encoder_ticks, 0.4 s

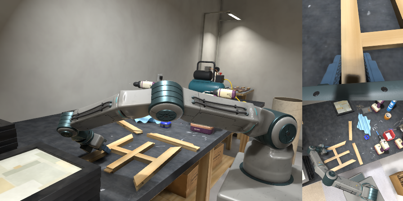R joints -48 72 -45 57 0 80 -67, 652 168 18, 0 -73 -68, -100 0 -1, 38. Torso joints 555. Base. Camera 60 787 402, 50 -84 -20, -86 -52 3
1499,2864,1533,2696,2043,2958,1282,38,555,0,0,2048

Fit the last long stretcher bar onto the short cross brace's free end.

1498,2864,1533,2700,2043,2956,1283,52,555,0,0,2048
